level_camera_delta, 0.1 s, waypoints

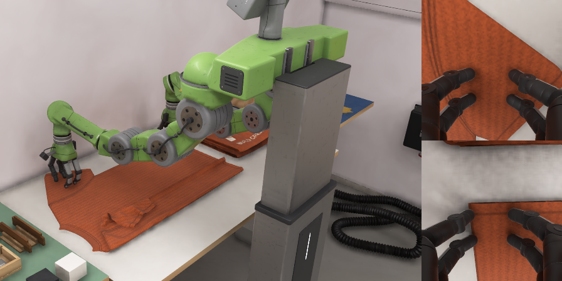R -102 957 1916, 0 100 0, 78 1 -62, 40, tips 19 -28 147, 18 28 147, -18 28 146, -18 -27 146. L -451 955 1565, 0 100 0, -78 0 62, 40, tips 18 28 146, 18 -28 146, -18 -28 147, -18 28 146. Base. Camera 1776, 3 44 90, 100 -6 0

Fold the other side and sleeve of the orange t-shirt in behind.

R500499500500499499499t500501500i500500500m500500500r500500500 L500500500500499499500t500501500i500499500m500499500r500501500 B499500500
